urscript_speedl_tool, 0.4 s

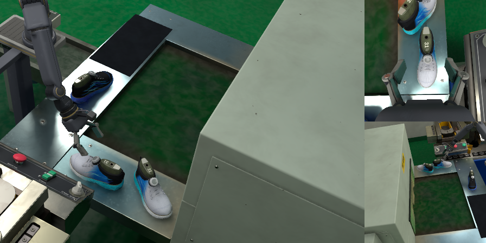R -118 1292 1041, 56 79 -26, -43 1 -90, 84. Camera 1474, 11 73 67, 99 -15 0

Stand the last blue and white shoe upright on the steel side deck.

speedl(in_tool([0.023, -0.022, -0.128, 0.00, 0.00, 0.00]), a=5)
rq_move(32)
